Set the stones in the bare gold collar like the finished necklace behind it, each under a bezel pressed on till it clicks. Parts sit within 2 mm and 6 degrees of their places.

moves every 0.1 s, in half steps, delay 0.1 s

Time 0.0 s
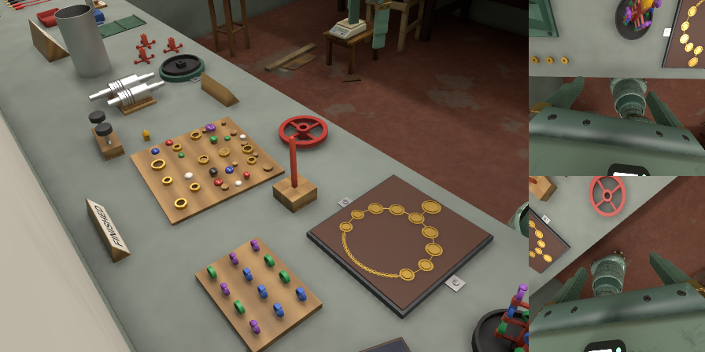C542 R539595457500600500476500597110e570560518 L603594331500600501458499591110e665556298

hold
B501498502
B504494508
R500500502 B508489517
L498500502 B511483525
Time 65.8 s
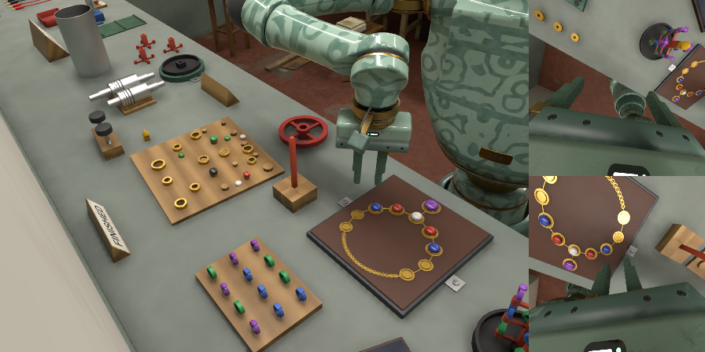C542 R528629396500600500403500524023e483569456 L606594324500600501418499557110e677556326

R427472576500514500500
R418482569502514500500
R407490556502514500500
R399494539502514500500
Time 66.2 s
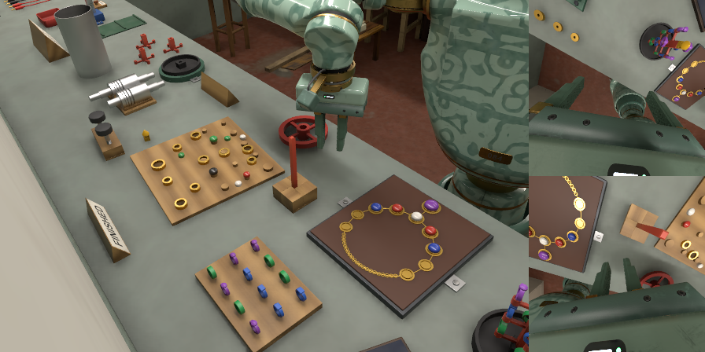C542 R515624409500600499405500532023e482569474 L606594324500600501418499557110e677556326

R395498522502514500500
R391502506502514500500
R392514494500516500500
R397532486500516502500
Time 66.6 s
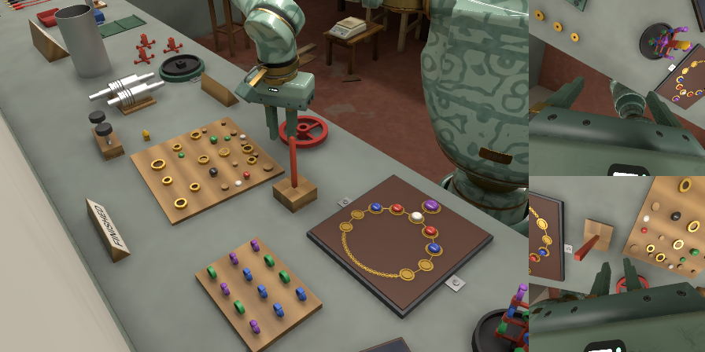C542 R490623414501600500410501543023e484571486 L606594324500600501418499557110e677556326

R413548484500514502500
R435562487500514502500
R459564491500514502500
R478552496500510502500
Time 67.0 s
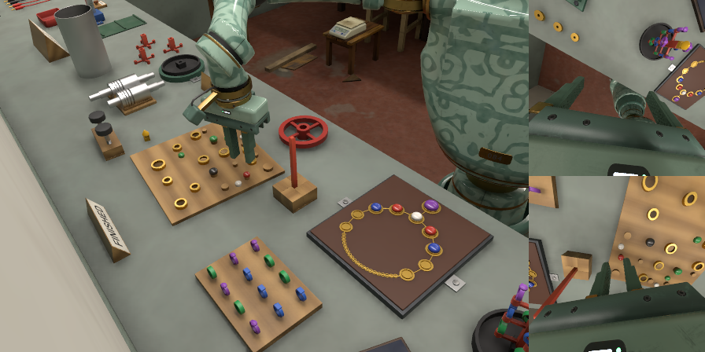C542 R475632411501600500414501552023e483574483 L606594324500600501418499557110e677556326

R492536497500506502500
R500522500500504502500
R500512502
hold
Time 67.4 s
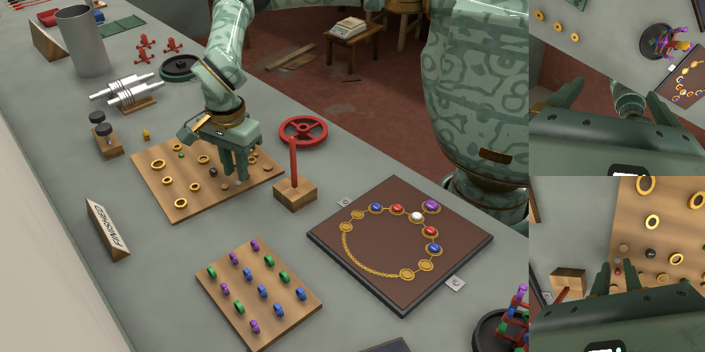C542 R472641410500600500417500556023e483577481 L606594324500600501418499557110e677556326

hold
R502500500
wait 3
R500508500500500500497
R500516500
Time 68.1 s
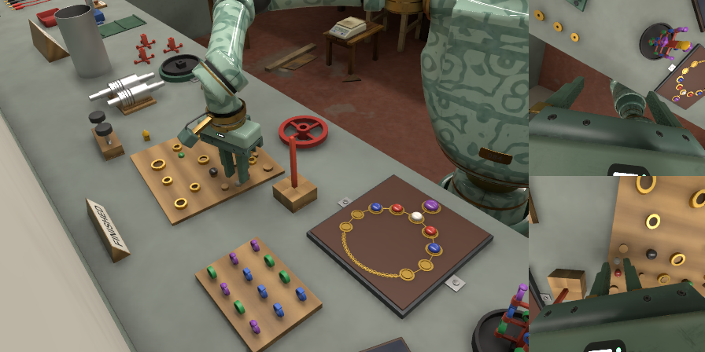C542 R472642410500600500417500556023e483577481 L606594324500600501418499557110e677556326

R500518500
R502514500
R502510500
R500506500
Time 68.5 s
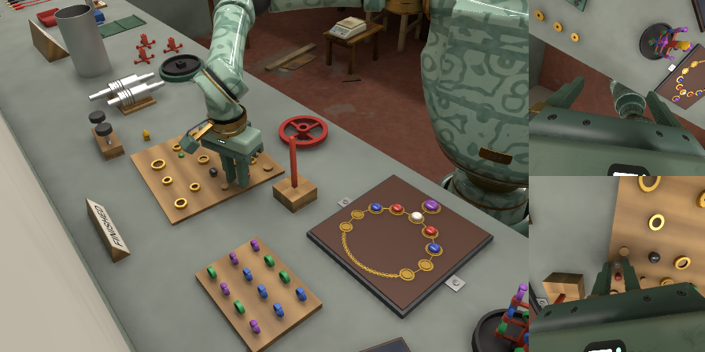C542 R473645410500600500417500556020e483579480 L606594324500600501418499557110e677556326

hold
hold
hold
R502500500500500500489
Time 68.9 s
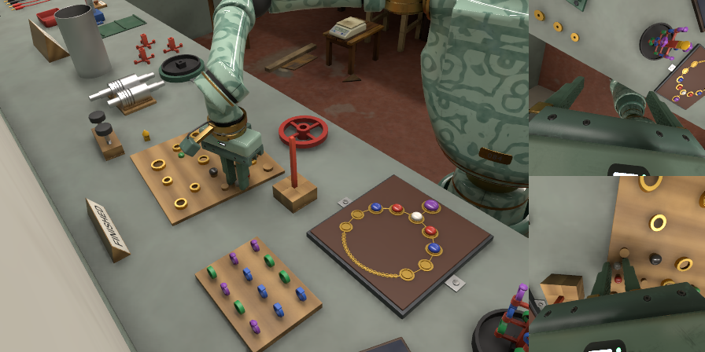C542 R472646410500600500417500556020e483579480 L606594324500600501418499557110e677556326

hold
R502500502500500500495
hold
R500492500
R500482500500500500504
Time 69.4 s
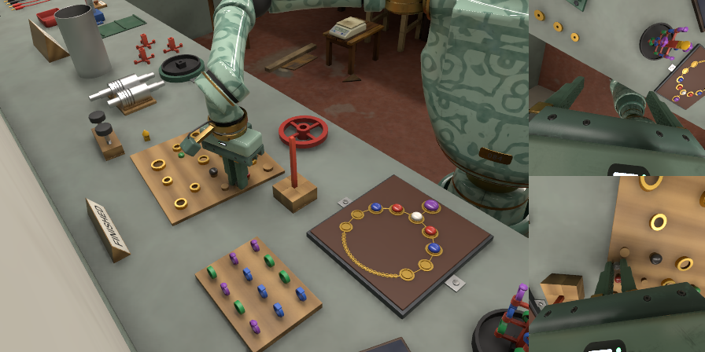C542 R473646410500600500417500556013e483579481 L606594324500600501418499557110e677556326

R503466494
R506450485500498500500
R512440461500496500500
R520436430500494500500
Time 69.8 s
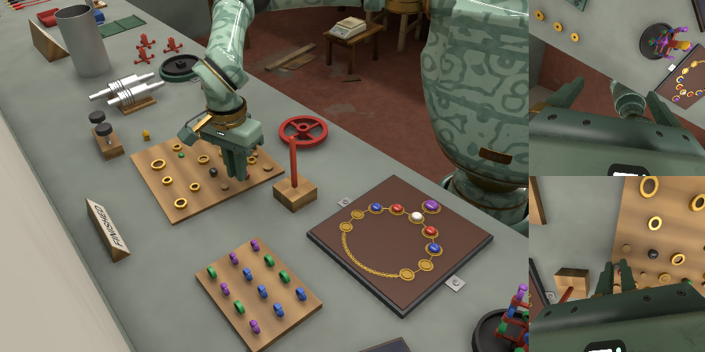C542 R474636406500600500417500555013e483576478 L606594324500600501418499557110e677556326

R529442409500494500500
R534452399500494500500
R540462398
R548470399500494502500
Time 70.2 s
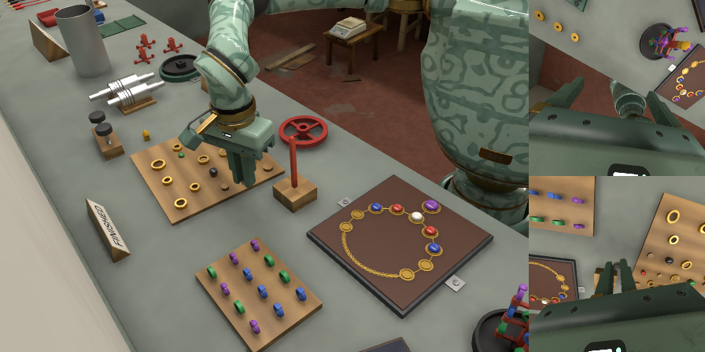C542 R481626385501600501415500552013e483571457 L606594324500600501418499557110e677556326

R555478404498494502500
R565486409498494500500
R578490416498494500500
R591496428498494500500
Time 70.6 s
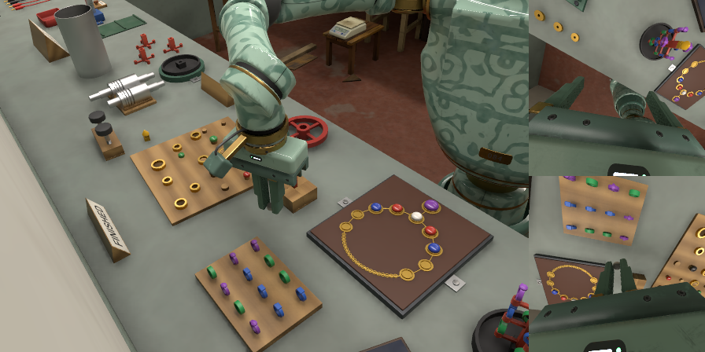C542 R492623368500600501413500549013e487569442 L606594324500600501418499557110e677556326

R599502443498494500500
R605506460500494500500
R610510472500494500500
R613514483
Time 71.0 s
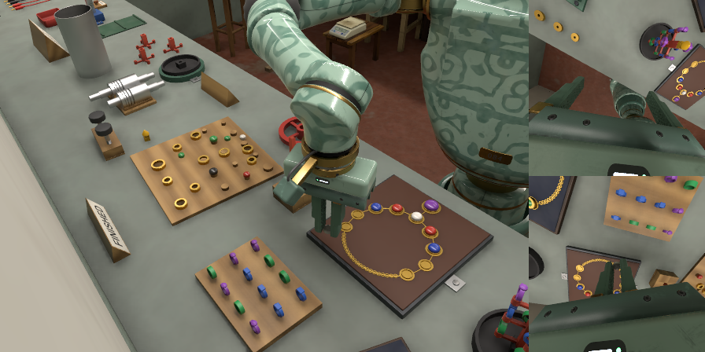C542 R513623356500600500411499545013e494568428 L606594324500600501418499557110e677556326

R614520491498494498500
R613526499500494498500
R602534502500494500500
R586540502500494500500
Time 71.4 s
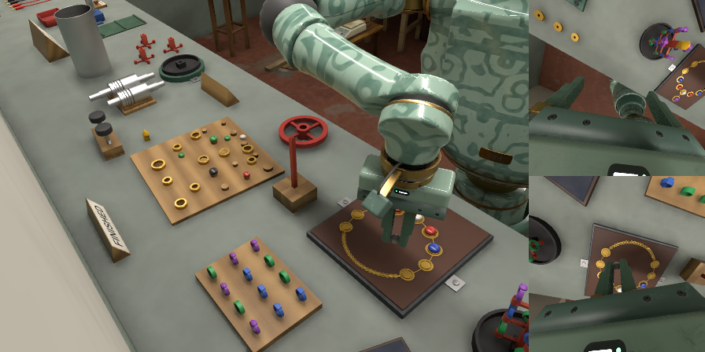C542 R537628355500600500409500541013e501568419 L606594324500600501418499557110e677556326

R562542503
R534538504500496498500
R510530501
R502520500
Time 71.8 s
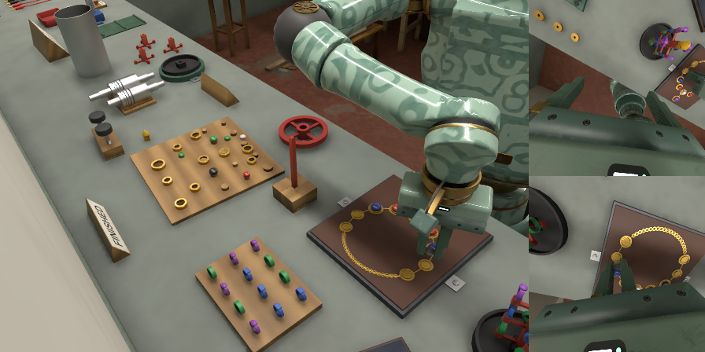C542 R548638355500600501407500538013e506574413 L606594324500600501418499557110e677556326

R500510502
R500504502
hold
hold
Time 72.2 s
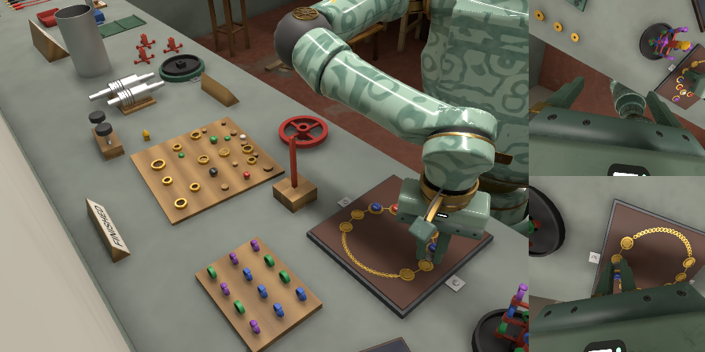C542 R548639355500600500407500538013e506575413 L606594324500600501418499557110e677556326

hold
R500508500
R500514502
R500516502
R500512502
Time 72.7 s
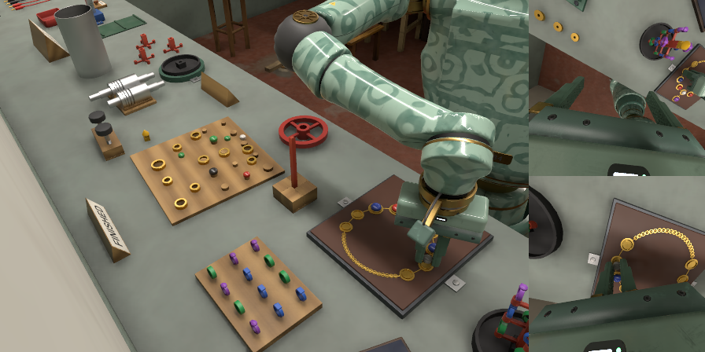C542 R548641355500600501407500538013e506576413 L606594324500600501418499557110e677556326

R500508500
R500506500
hold
hold
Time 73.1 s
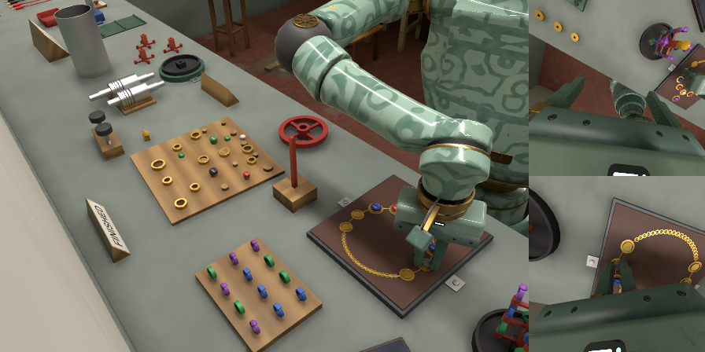C542 R548643355500600500407500538013e506577413 L606594324500600501418499557110e677556326

R500500502500500500510
R500500502500500500508
hold
hold
hold
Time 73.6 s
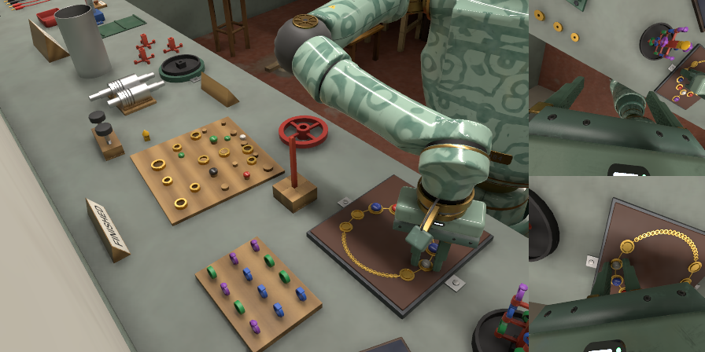C542 R548643355500600500407500538021e506577413 L606594324500600501418499557110e677556326

R502488502
R500474504
R492460517498496500500
R482452534498492500500
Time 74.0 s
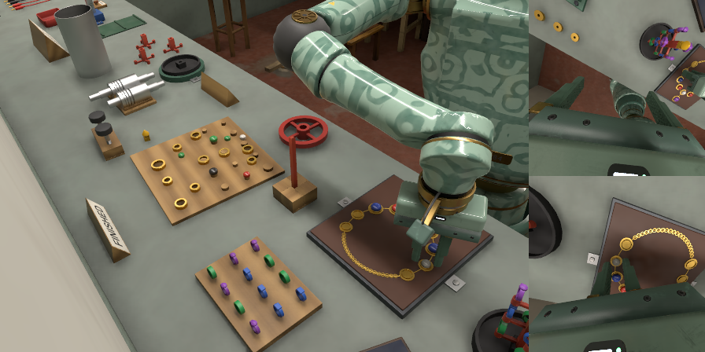C542 R548640356500600500407500538021e506576413 L606594324500600501418499557110e677556326

R469454561500490500500
R456460584502488500500
R449468595502486500500
R444476598502486500500
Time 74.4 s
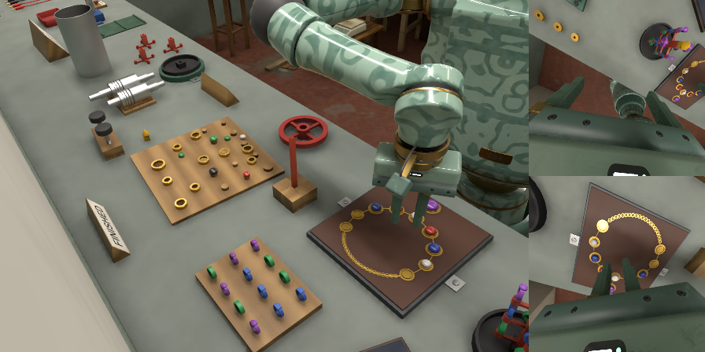C542 R539630372500600499404500529021e494568429 L606594324500600501418499557110e677556326

R442482598502486500500
R441486598502486500500
R439488598502486500500
R437492595502486500500
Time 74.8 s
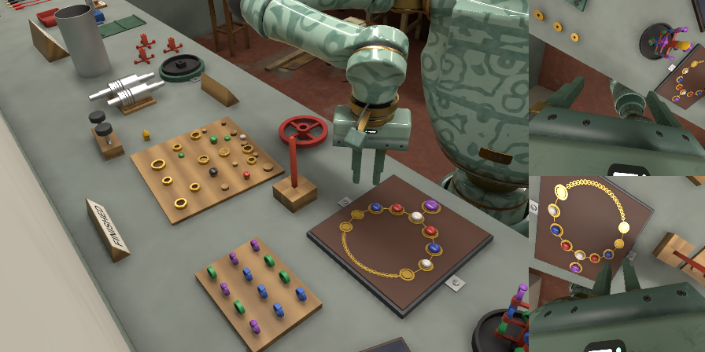C542 R528627390500600499402500520021e486567445 L606594324500600501418499557110e677556326

R433496593502486500500
R431498593502486500500
R427502590502486502500
R426504588502486502500
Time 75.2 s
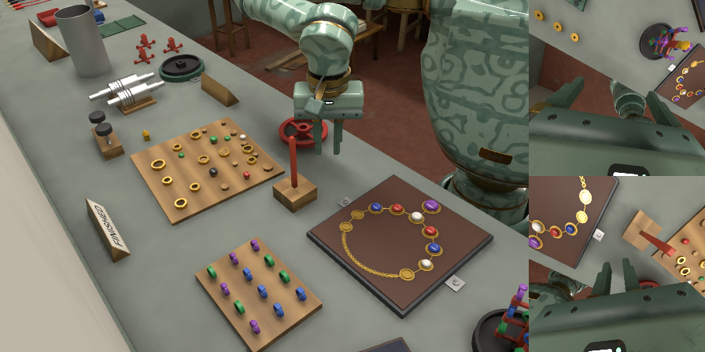C542 R514626409500600499400501510021e482569472 L606594324500600501418499557110e677556326

R422506586502486500500
R420508583502486500500
R418512581502486500500
R416516581502486500500
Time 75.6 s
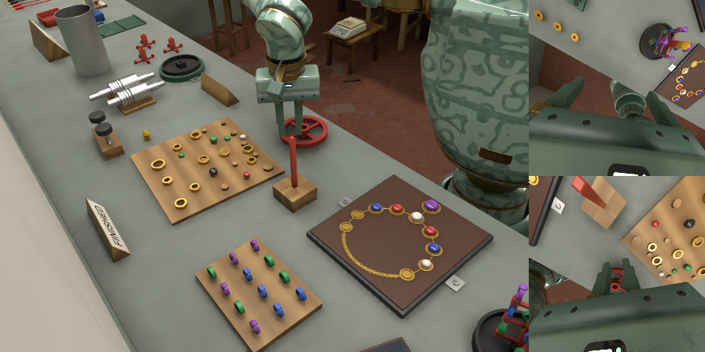C542 R498628427500600499400500499021e487573496 L606594324500600501418499557110e677556326

R416520579502486502500
R417526575500486502500
R426532566500486502500
R440536553502486502500
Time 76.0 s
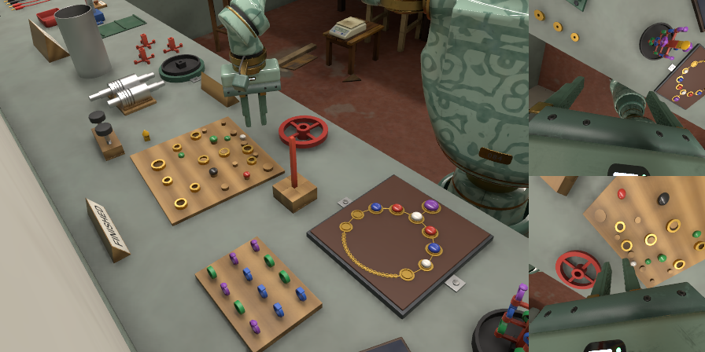C542 R480633442501600499401501489021e495575512 L606594324500600501418499557110e677556326

R460538534502488500500
R480534516500492500500
R493524505500496502500
R500514502
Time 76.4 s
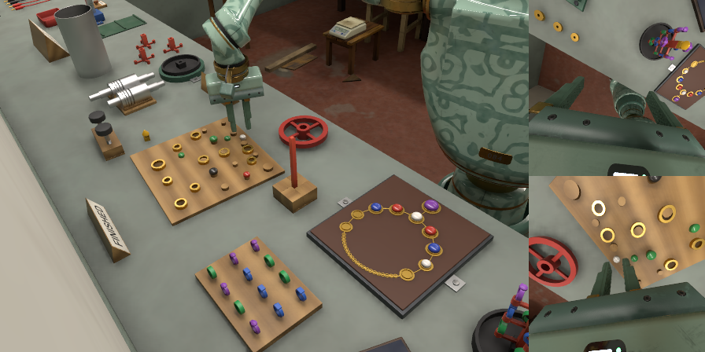C542 R473640448501600500402501481021e498575516 L606594324500600501418499557110e677556326

R502506498
hold
R500500500
hold
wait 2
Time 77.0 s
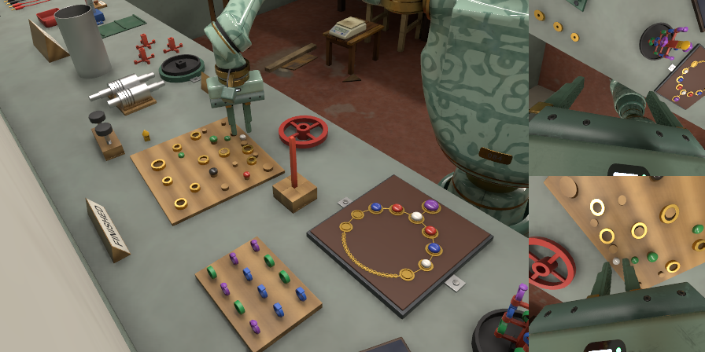C542 R473642448500600500402500481021e498576516 L606594324500600501418499557110e677556326

R502508500
R502516500
R502516500
R500514502
R500510500
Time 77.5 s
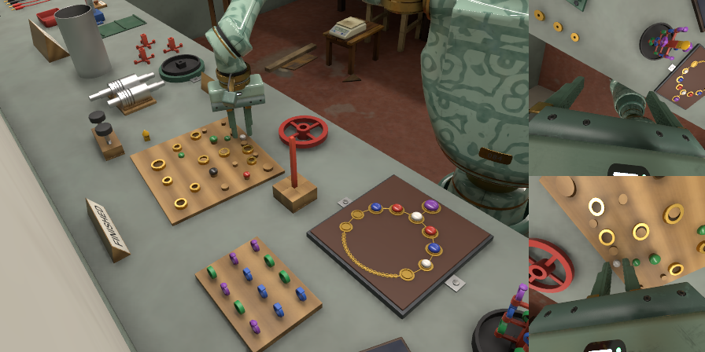C542 R473644448500600500402500481021e497576515 L606594324500600501418499557110e677556326

R500506500
hold
hold
hold
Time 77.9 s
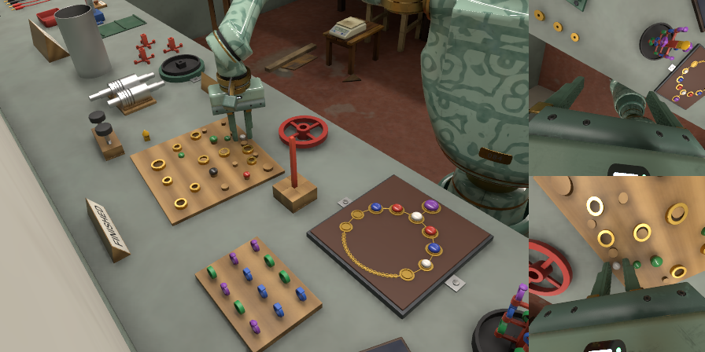C542 R473646448500600500402500481021e497576515 L606594324500600501418499557110e677556326

R502500500500500500488
hold
hold
R500498502
R500492502
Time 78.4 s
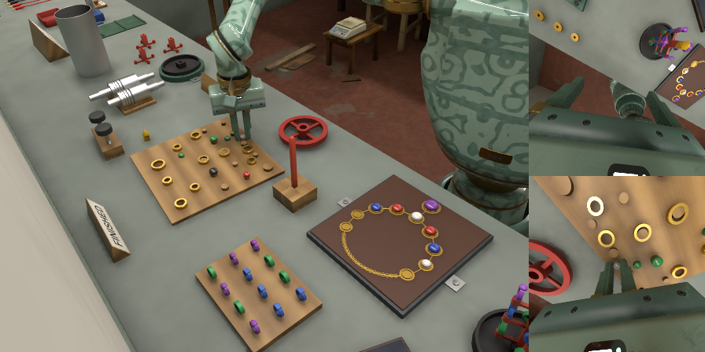C542 R473646448500600500402500481013e497576515 L606594324500600501418499557110e677556326

R500482500500500500495
R506466497500500500504e502504502
R517450490500502500500e502502502
R535442476500504500500e495500493
